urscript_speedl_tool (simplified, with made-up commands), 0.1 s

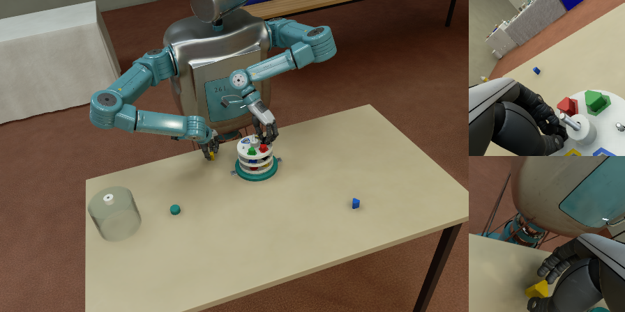R -183 914 1126, 0 100 0, 34 0 94, 30, tips 15 24 124, 24 70 126, 6 69 125. L 22 823 1072, 1 100 -2, -73 2 68, 11, tips 15 -33 124, 24 -59 125, 6 -59 125. Base. Camera 941, -7 64 77, 99 10 0

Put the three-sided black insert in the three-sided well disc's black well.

right: speedl(in_tool([0.000, 0.000, 0.000, 0.00, 0.00, 0.00]), a=5)
right: rq_move(175)
right: set_thumb([0.000, 0.000, 0.000])
right: set_index([0.000, 0.000, 0.000])
right: set_middle([0.000, 0.000, 0.000])
left: speedl(in_tool([0.000, 0.000, 0.000, 0.00, 0.00, 0.00]), a=5)
left: rq_move(255)
left: set_thumb([0.000, 0.010, 0.010])
left: set_index([0.009, -0.001, 0.010])
left: set_middle([0.000, -0.010, 0.010])
set_base([0.000, 0.000, 0.00])
